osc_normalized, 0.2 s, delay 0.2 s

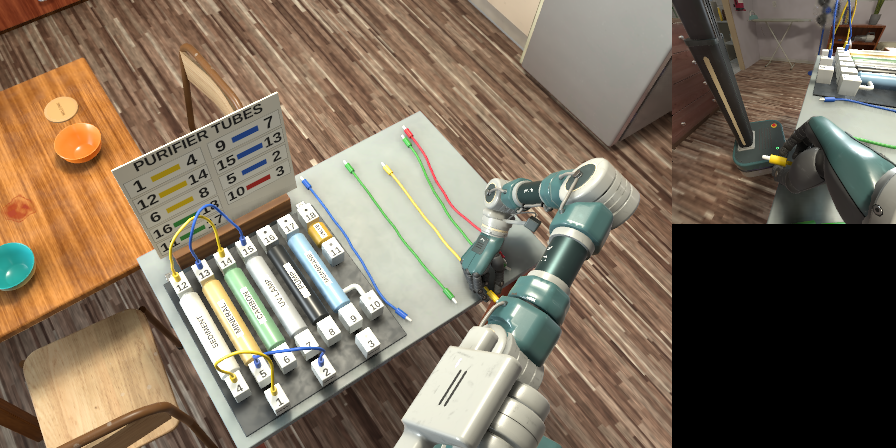R 109 -467 812, -52 27 -81, 47 88 -1, 7, tips 15 31 124, 15 63 126, 6 43 74, -10 40 66, -21 39 59. Base. Camera 132 190 2092, 25 -43 -87, -87 -49 -1

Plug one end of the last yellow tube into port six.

[0.000, 0.000, 0.000, 0.000, 0.000, 0.000, 1.00, 0.000, 0.012, -0.002, 0.004, -0.020, -0.005, 0.000, 0.000, 0.000, 0.000, 0.000, 0.000, 0.000, 0.000, 0.000, 0.000, 0.000, 0.000]
